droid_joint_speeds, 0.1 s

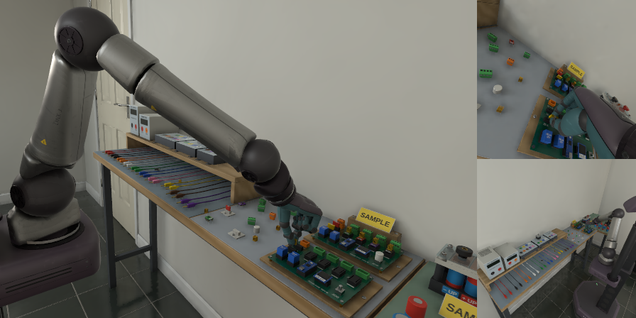R joints 68 30 20 94 37 33 -73, 468 -372 49, 8 -1 -100, 99 -12 8, 0, tips 15 41 124, 16 54 125, 6 45 63, -10 42 56, -22 42 51. Torso joints 537. Base. Camera -24 -720 375, 65 72 -24, 75 -66 6

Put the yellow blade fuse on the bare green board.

[0.07, 0.01, 0.07, 0.02, 0.04, 0.00, -0.14, 1.00, 0.000, 0.000, 0.000, 0.000, 0.000, 0.000, 0.000, 0.000, 0.000, 0.000, 0.000, 0.000, 0.000, 0.000, 0.000, 0.000, 0.000, 0.000, 0.00]
